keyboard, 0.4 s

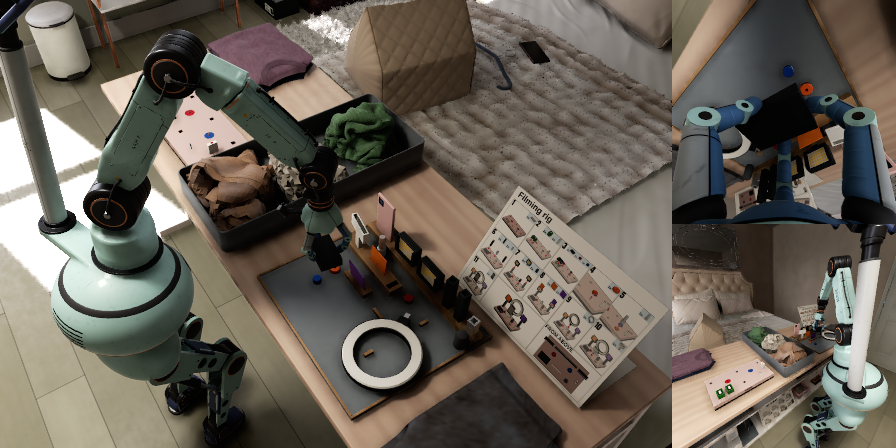R -37 1138 966, 1 100 0, 61 -1 79, 57, tips 0 -36 146, 31 18 146, -32 19 146. Base. Camera 2098, 0 74 67, 100 1 0

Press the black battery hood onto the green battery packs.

> a56 r17 w79 q1 x17
